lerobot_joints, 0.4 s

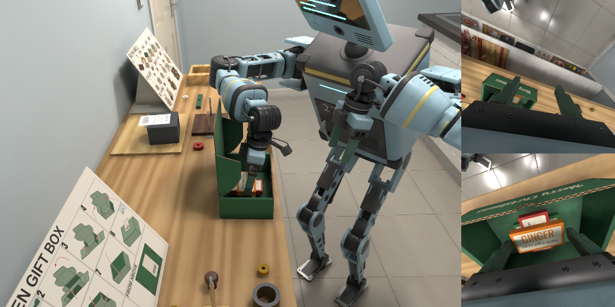R joints 126 16 -97 90 86 -91 121, 544 -62 57, 16 -15 -98, 73 68 2, 110. L joints 127 43 -69 126 100 -100 51, 406 146 185, 19 -12 -97, 55 83 1, 70. Torso joints 388. Base. Camera 1161 546 729, -56 -62 -56, -72 69 -4
{"right_j1.pos": 126.5, "right_j2.pos": 16.1, "right_j3.pos": -97.1, "right_j4.pos": 90.1, "right_j5.pos": 86.3, "right_j6.pos": -90.8, "right_j7.pos": 120.8, "right_grip.pos": 100, "left_j1.pos": 126.7, "left_j2.pos": 43.1, "left_j3.pos": -69.3, "left_j4.pos": 126.3, "left_j5.pos": 100.3, "left_j6.pos": -99.6, "left_j7.pos": 51.3, "left_grip.pos": 64, "t1.pos": 388.0, "forward.pos": 0.0, "left.pos": 0.0, "turn_left.pos": 0.0}

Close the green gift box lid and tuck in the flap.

{"right_j1.pos": 130.8, "right_j2.pos": 14.7, "right_j3.pos": -94.8, "right_j4.pos": 90.0, "right_j5.pos": 90.7, "right_j6.pos": -94.2, "right_j7.pos": 121.6, "right_grip.pos": 100, "left_j1.pos": 126.7, "left_j2.pos": 43.1, "left_j3.pos": -69.3, "left_j4.pos": 126.3, "left_j5.pos": 100.3, "left_j6.pos": -99.7, "left_j7.pos": 51.4, "left_grip.pos": 64, "t1.pos": 387.9, "forward.pos": 0.1, "left.pos": 0.1, "turn_left.pos": 0.0}
